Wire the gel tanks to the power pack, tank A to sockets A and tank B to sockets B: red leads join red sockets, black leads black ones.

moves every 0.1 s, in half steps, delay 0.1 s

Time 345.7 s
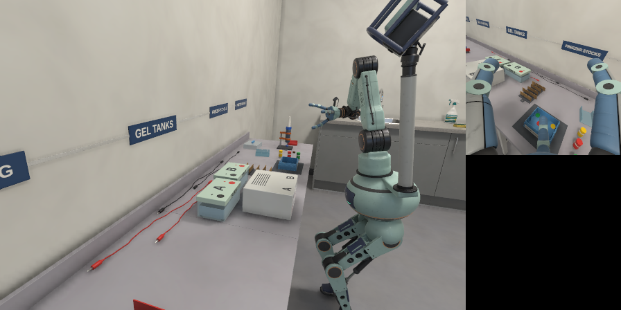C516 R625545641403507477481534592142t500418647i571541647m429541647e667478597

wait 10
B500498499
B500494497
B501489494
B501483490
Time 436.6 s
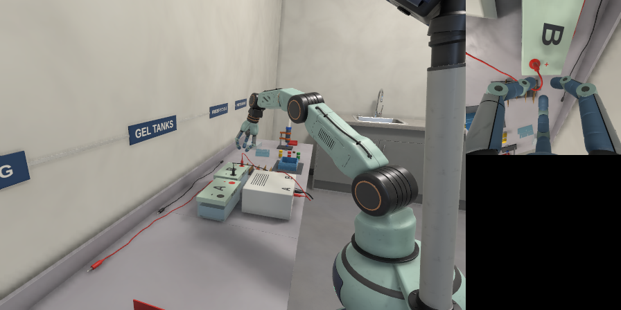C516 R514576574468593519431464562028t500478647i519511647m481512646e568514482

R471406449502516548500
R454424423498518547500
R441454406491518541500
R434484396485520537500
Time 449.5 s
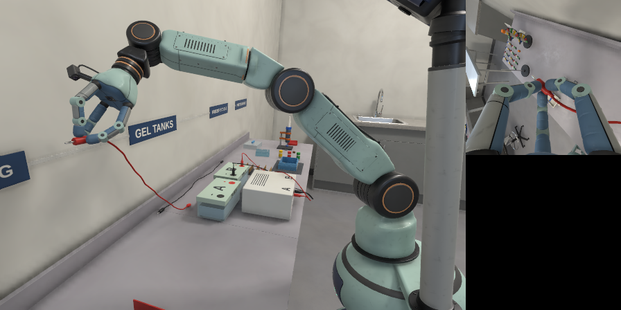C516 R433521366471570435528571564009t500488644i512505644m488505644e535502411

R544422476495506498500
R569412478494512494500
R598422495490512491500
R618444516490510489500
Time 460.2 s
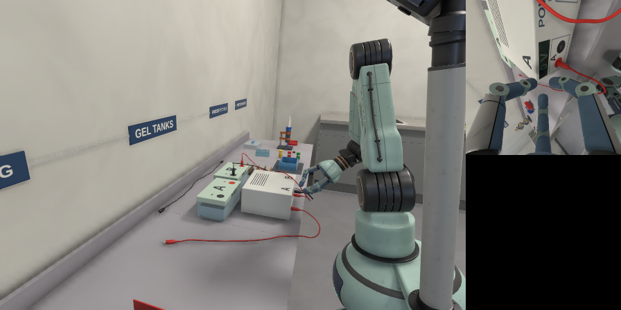C516 R571592483426567496555556437025t500479646i518510646m482510646e595477442

R403450466495474487500
R390476465492470490500m499501500
R383494463491470493500
R383506463492474496500
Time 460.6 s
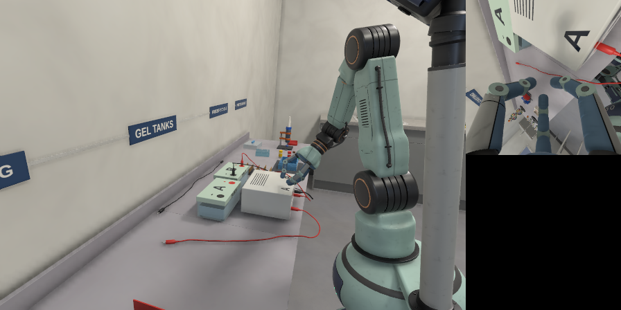C516 R551585476435573480570548447027t500478646i519510647m482511646e589474430

R382514461496476499500
R382520459499478503500
R384524458502482506500
R384526454505484509500
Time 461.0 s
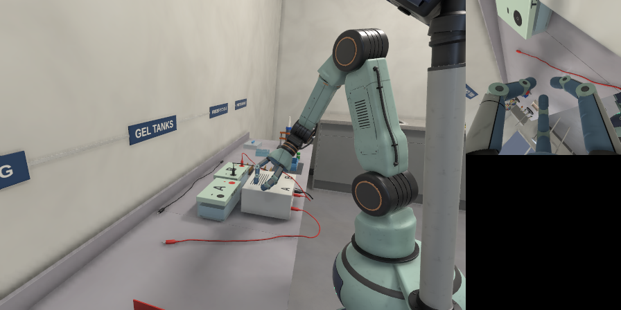C516 R525588467440573468579546459027t500478646i519510647m481511646e583476432

R386526453508486512500
R388528453513488512500
R387532451516488516500
R386534449521488516500
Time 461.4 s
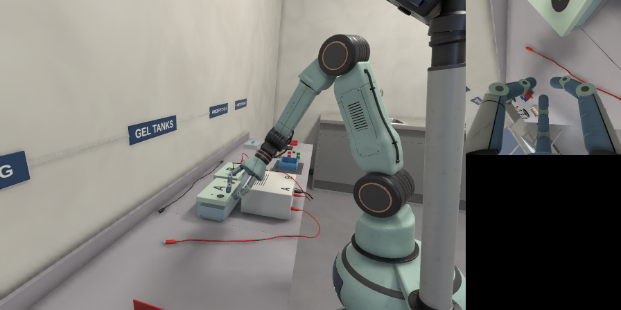C516 R497594454438571467578556473027t500478647i519510647m481511646e571480434

R388538448524490515500
R393544449528492513500
R395552450534492511500
R401566454536492506500
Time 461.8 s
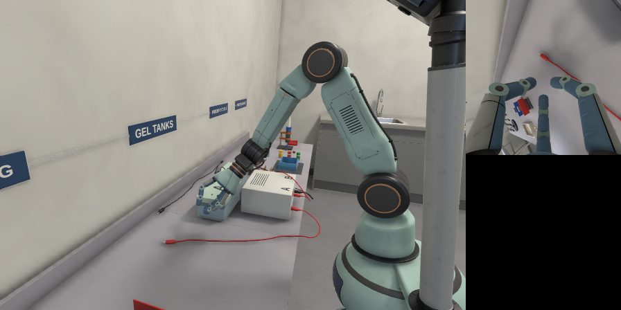C516 R476601444434570475574566489027t500478647i519510647m481511646e562484434

R412574461537492502500
R438570473530494496500
R467556486523498492500
R488534496
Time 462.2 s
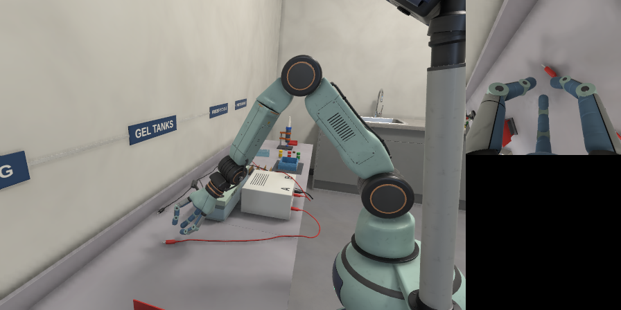C516 R460615437435575488575566508027t500478646i519510647m481511646e547493431

R498512501504500499500
R501504502
hold
R498504501
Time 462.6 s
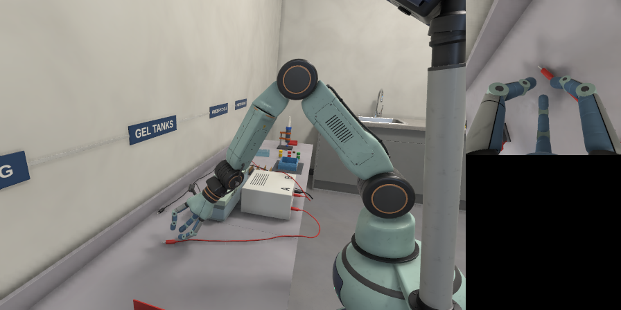C516 R459617437436577491576564511027t500478646i519510647m481511646e544495430

R489516504
R479530505500502500500
R473536503
R474530499
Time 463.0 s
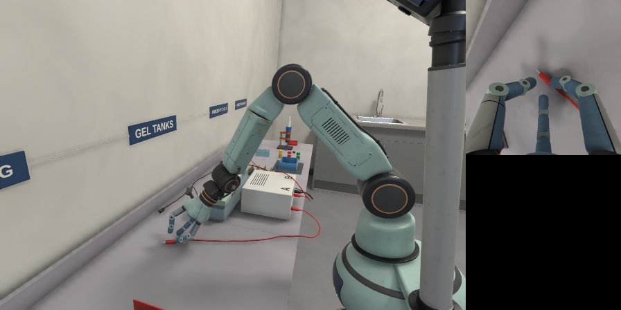C516 R456622437436577491576564510027t500478646i519510647m481511646e541498431

R482520498
R494516500t500503500i497499500m503498500
R500514500t500503499i495498498m504497498
R502514499t500508497i489495496m510494496
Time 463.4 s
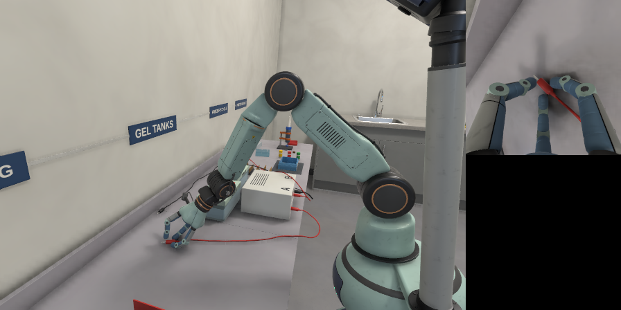C516 R453626437436577491576564510024t500480646i518509646m482509646e537503431

R500512500t500512494i485493492m515493492
Rt500511495i487494493
Rt500506498i490497496m510497496
Ri489497495m511497495
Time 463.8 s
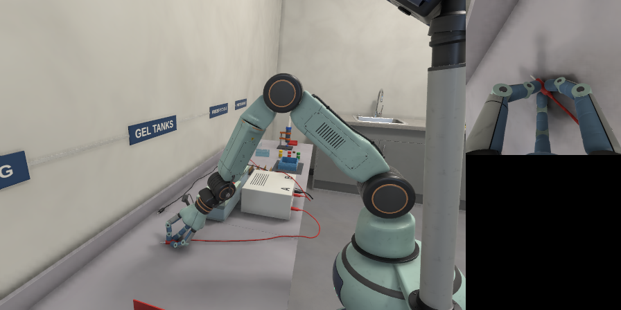C516 R453628437436576491576565510009t500488643i512504644m487504643e536504432

Rm512496495
R500502500t500505498i488496494m512496494
R500492500
R502478499
R502460499m513497494
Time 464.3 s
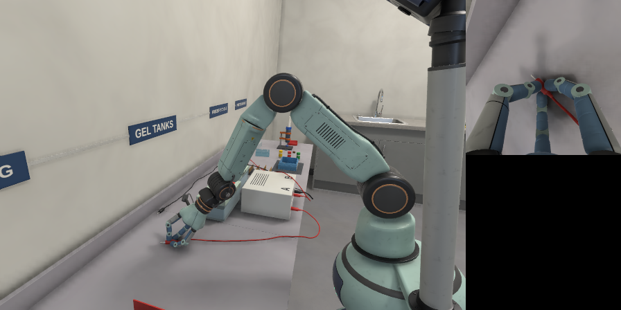C516 R453626437436577491576564510008t500489643i512504644m487504644e537503431

R500452500i487497494
R500468500t500502499
R500488500i487497493
Rm513497493
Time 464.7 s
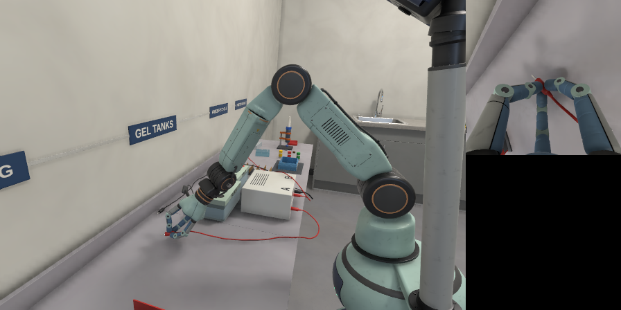C516 R453619437436577491576564510008t500490643i512504644m487504644e541498430

Ri486497493
Ri487498493
R503480501509496501500t500501500m513498494
R508452504520494502500i488499494
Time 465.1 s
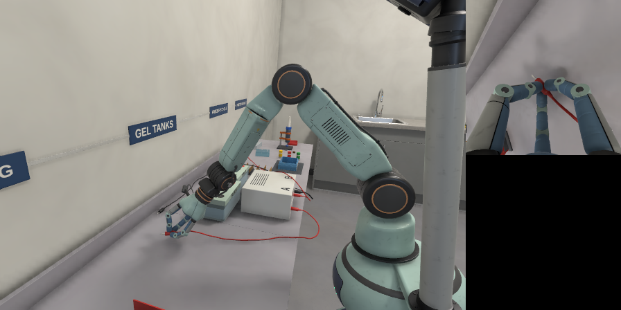C516 R453619437436577491576564510008t500490643i512504644m487504644e541498430

R516432509531490498500m512499494
R524426515540486492500t500500499
R526426520542486492500
R530434524537488491500
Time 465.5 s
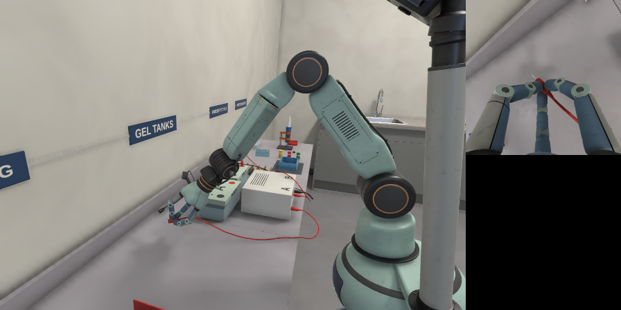C516 R457603440438579505576557533008t500489643i512504644m487505644e553487424

R532442525534488488500t500500501i488499494
R541434532534486484500m512499495
R551422543539484478500
R561418553540482475500
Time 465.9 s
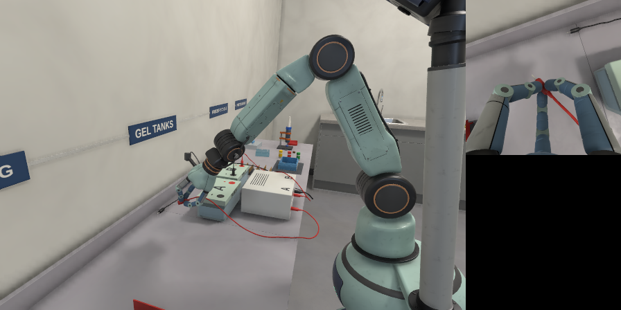C516 R465589447445581521576538553008t500489643i512505644m487505644e567479421

R564420560537484474500
R566424568536486470500t500499500m513499494
R567430576534486469500i487499494
R566440585532488470500
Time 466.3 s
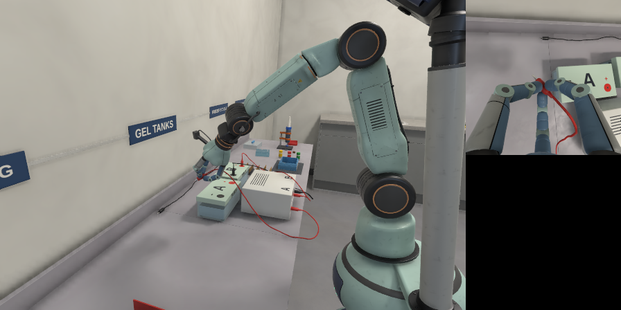C516 R478574459456582536573510568008t500489643i512505644m487505644e578475419

R564450592531492468500
R559468602529494462500
R552486611528494458500
R539512616525492457500
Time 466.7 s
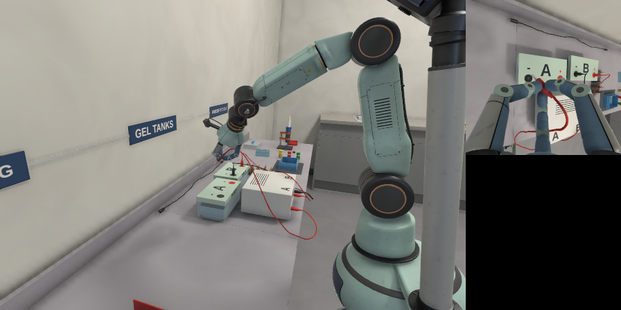C516 R494563482476582552564473572009t500489643i511505644m487505644e582474419

R527536611521490457500
R516558598518488455500t500499501
R509574586516484454500
R503586569514478455500
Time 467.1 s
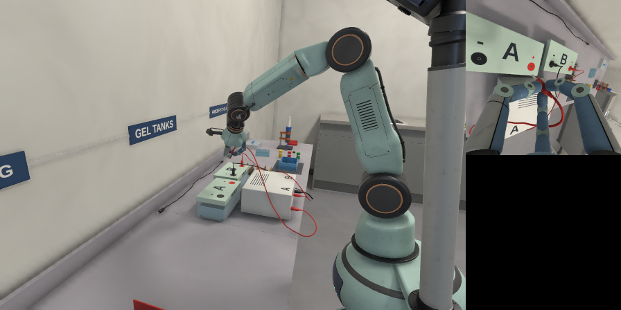C516 R500569502494579561548448571009t500489643i511505644m487505644e571478426

R498588549511476458500
R497576529508478468500
R498554511503484480500
R499528503502490489500
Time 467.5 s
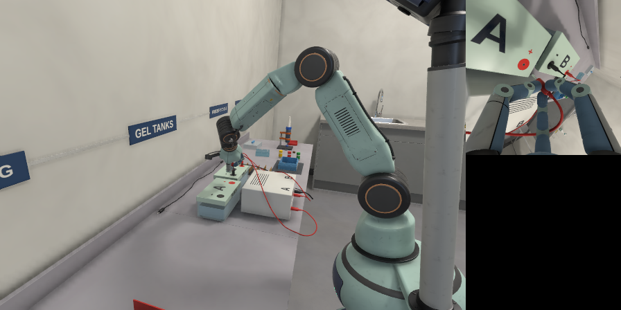C516 R501587513507574567518433572009t500488644i511505644m487505644e556488435

R500510500
R500502500500500500500
R500500500
Rt500502499i485498492m515498492
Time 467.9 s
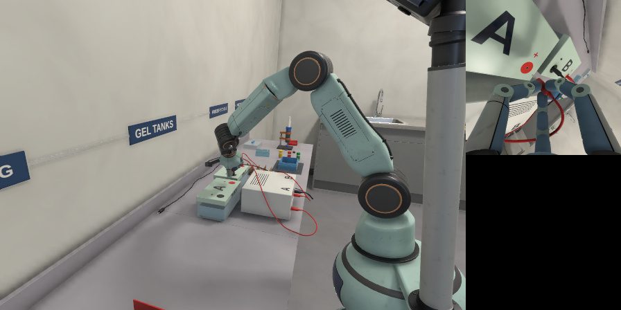C516 R500590514508573568511431572009t500488644i511505644m487505644e554490436

Rt500508496i479495487m522494487
Rt500508495i478494486m522494486
Rt500507496m523494486
Rt500504498i477494486
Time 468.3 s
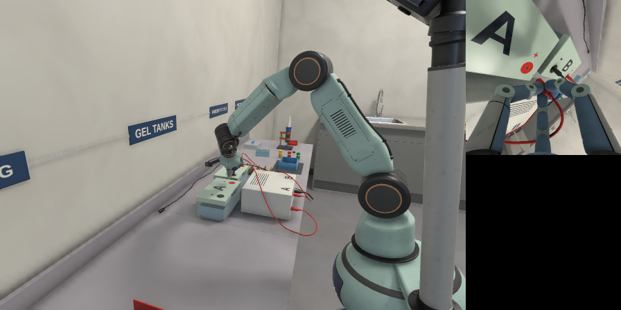C516 R500591514508573568511431572006t500492642i511505644m488505644e554490436

Rt500502499
Ri477494485m523494485
R500502500
R501516504496500499500m524494485
R502530506491500499500t500501500
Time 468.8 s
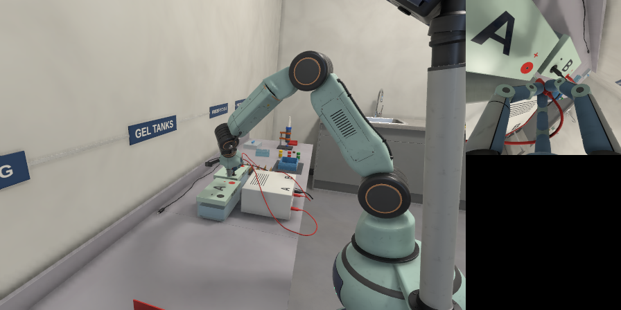C516 R500591514508573568511432572006t500492642i511505644m488505643e554490437

R502530506494500500500i476495485
R504522505
R504514505498500501500
R504512505
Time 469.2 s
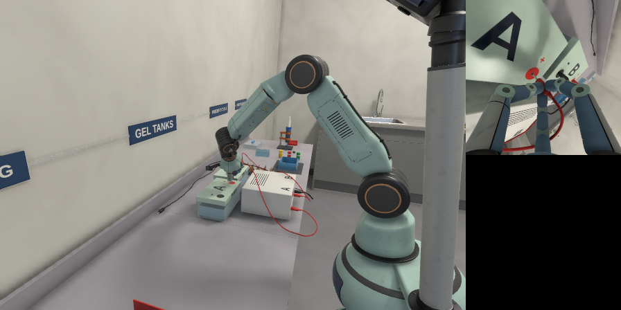C516 R501597515508575565511434575006t500492642i511505644m488505643e552492439

R503512503t500501500
R502512499i476494484
R500508500m524495485
Ri476495485
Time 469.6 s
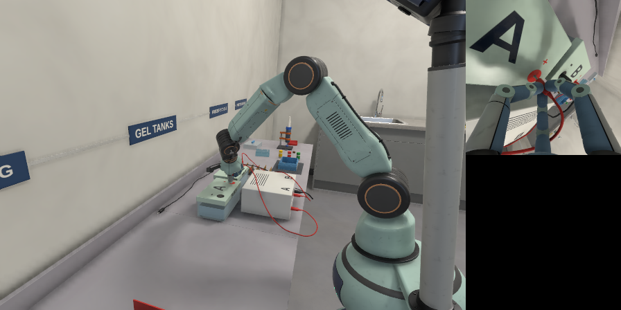C516 R501599515508576565512435575006t500492642i511505644m488505643e552492440

Rt500500501i477495486
hold
R501506502t500501500i474493482m527494482
R501522502t500502499i472492481m528493481
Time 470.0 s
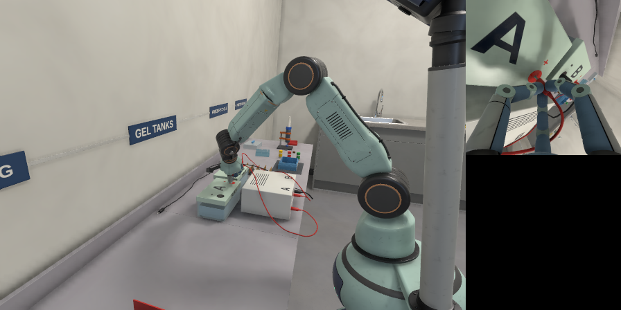C516 R501599515508576565512435575006t500492642i511505643m488505643e551493440

R501540502i472492480m528493480
R501534502i474493482m528493481
Rt500509494i479489485m521489486
R504510505i479488486
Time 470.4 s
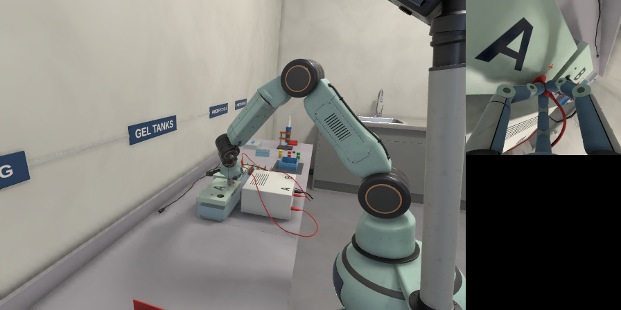C516 R501602515508575565512434575006t500493641i511506643m489507643e550494440

R502500506
R502500506
Ri478490486
Rm520491487
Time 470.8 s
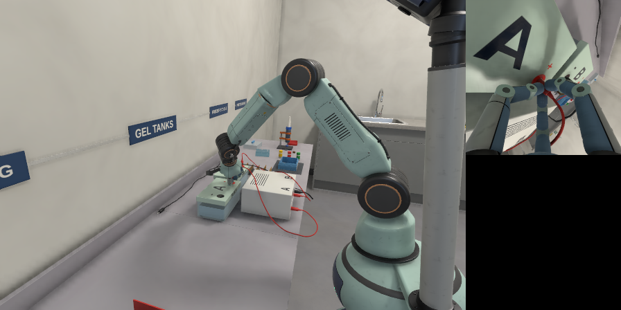C516 R501602515508576565511435575005t500492641i512504643m489504643e550494440

Ri478491486
Rt500508495i482493489m517493490
R501502502t500503499i493497497m507497497
R501500502t500499500i501500500m499500500
R498492494t500497500i502501500m498501500
R497480486
R497462473
R496448465501498502500t500496502i502502501m499502501
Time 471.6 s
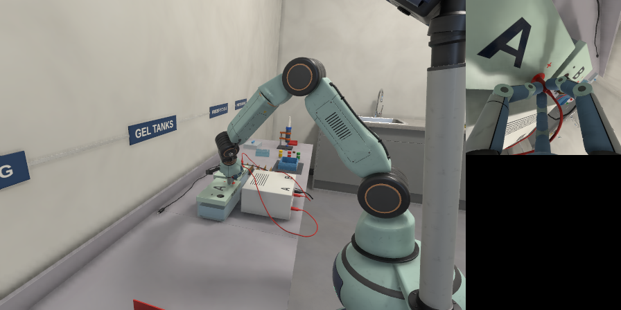C516 R501600514508576565511435575010t500490641i514505643m486505643e551493439

R496438472504490511500t500493503i503504502m497504502
R494430483505480521500t500491504i504505503m496504503
R483426489506472530500t500493503m496504502
R468422488506464534500t500495502
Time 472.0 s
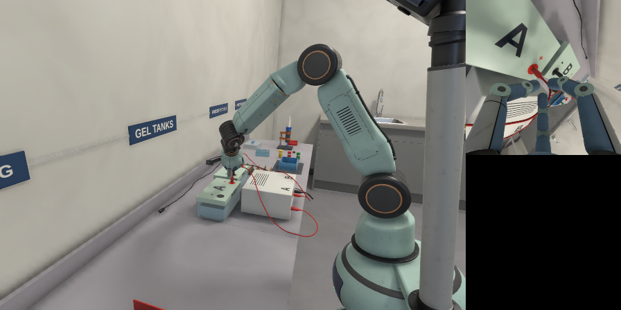C516 R499584508492574567511434574021t500482645i517509646m484508645e565482430

R444438486501460534500i501502501m498502501
R421458487498458530500t500498501
R409486490493456524500i501501500
R404508492490454519500
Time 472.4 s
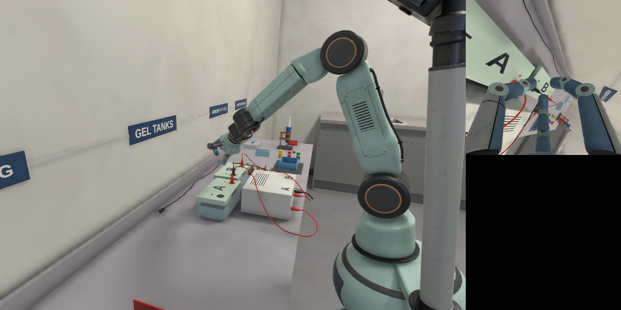C516 R484572505456567560504435576027t500479646i518511647m481511646e570479429

R405526495486454514500
R408540497482454509500
R411550500480454503500
R415558500478454499500
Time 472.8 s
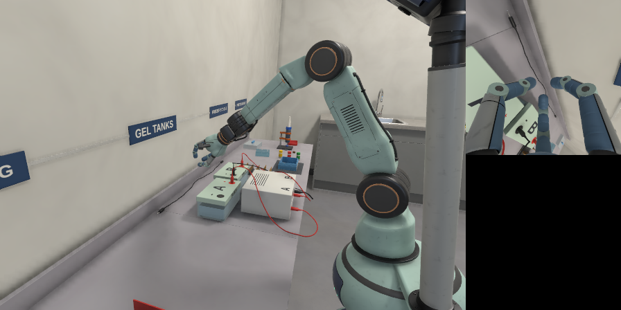C516 R463579502434568533482444581027t500478647i519511646m481511647e559487439

R420566501479452495500
R426574501480452492500
R433582502483452489500
R439584502486452486500
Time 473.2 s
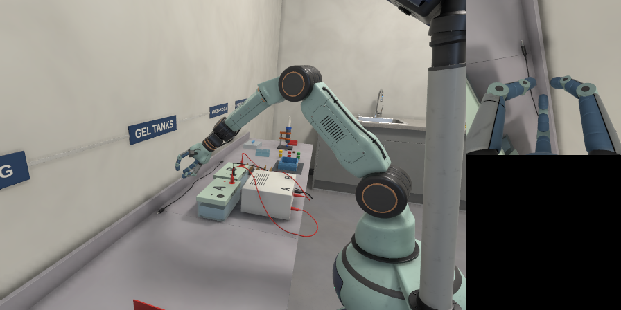C516 R449591501432573502455456578027t500478647i519511646m481511647e549500451

R447588500491452482500
R460586499495456480500
R476570498499468485500
R487550498503478490500
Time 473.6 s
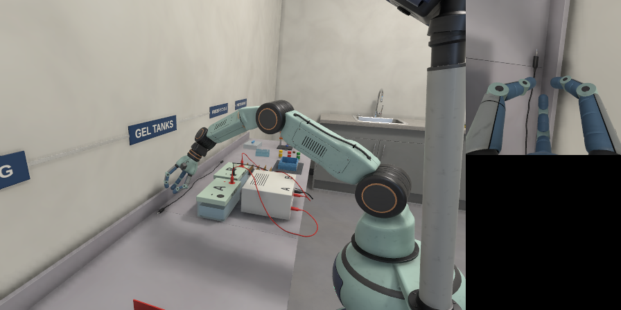C516 R438610500447581475425469559027t500478647i519511646m481511647e535529464

R494522500502490495500
hold
R498500501
hold
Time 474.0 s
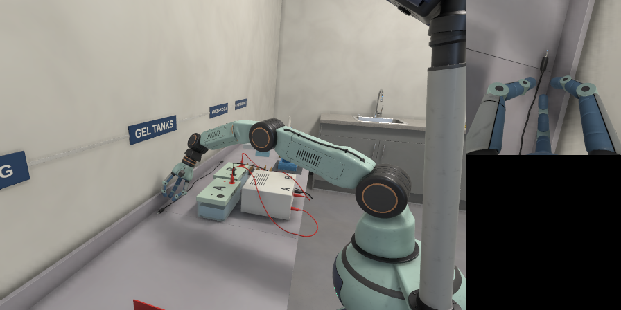C516 R436617499454584471418473551027t500478647i519511646m481511647e532541466

hold
hold
R490512495
R479526488
R474536486
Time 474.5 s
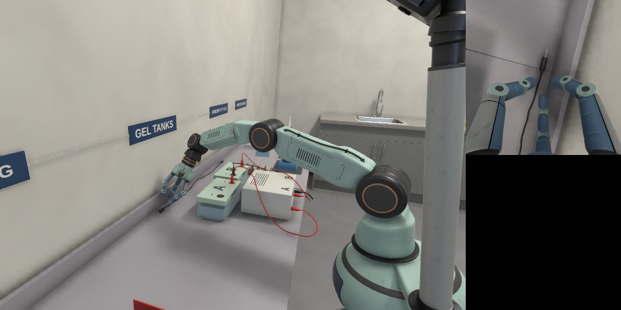C516 R435619499454584471419473551027t500478647i519511646m481511647e530544465

R476536487
R487530492
R497518497
R508508497
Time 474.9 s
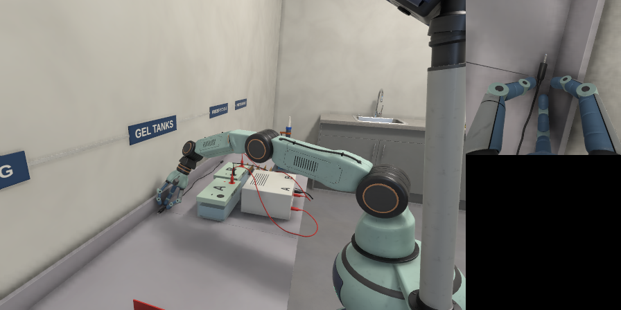C516 R431625496454584471419473551027t500478647i519511646m481511647e529551465

R517504494
R528502490
R538502487
R543502485500498500500t500497501
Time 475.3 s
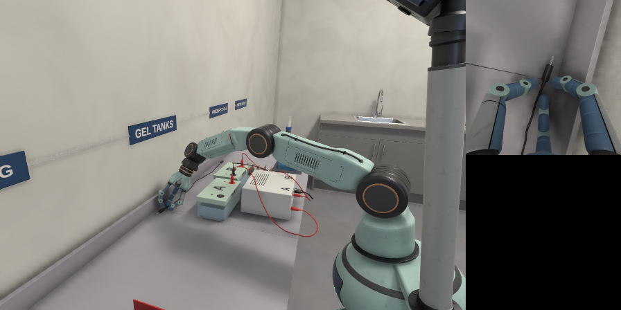C516 R435626495453584471419473551026t500480646i519511646m482511646e530540464

R545500484m499499500
R538500487t500496501
R528498490
R518488496t500496501
